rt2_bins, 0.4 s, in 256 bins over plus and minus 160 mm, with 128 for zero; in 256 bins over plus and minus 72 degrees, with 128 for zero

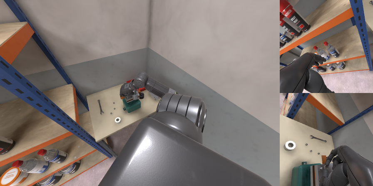R 349 -402 189, 9 -20 -97, 91 40 1, 2, tips 18 33 106, 20 56 109, 7 44 63, -10 41 57, -22 41 51. L 329 198 143, 0 0 -100, -100 8 0, 96, tips 15 12 123, 21 -106 124, 4 -106 125, -13 -107 122, -28 -104 102. Base. Head -58 47. Camera 31 -69 715, 36 -57 -74, -85 -53 0

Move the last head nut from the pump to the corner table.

0 128 128 129 128 128 128 255 128 128 128 128 128 128 128 128 128 127 129 127 128 128 128 128 128 128 128 128 128 0 128 128 128 128 128 128 128 128 128 128 128 128 128 128 128 128 128 128 128 128
